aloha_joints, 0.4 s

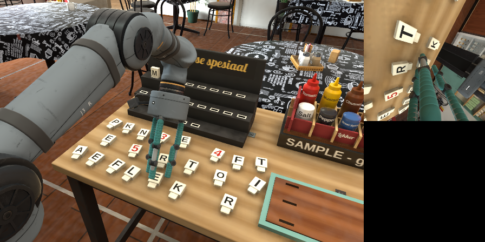R joints -8 9 66 57 -40 110 -12, 539 0 28, -56 -7 -82, -30 -91 28, 44. Torso joints 712. Base. Camera 153 -252 511, 74 35 -58, 43 -90 1
[-0.145, 0.149, 1.159, 1.003, -0.694, 1.921, -0.204, 0.35, 0.712, 0.000, 0.000, 0.000]

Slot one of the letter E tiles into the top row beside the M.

[-0.149, 0.152, 1.162, 1.010, -0.685, 1.900, -0.200, 0.27, 0.712, 0.000, 0.000, 0.000]
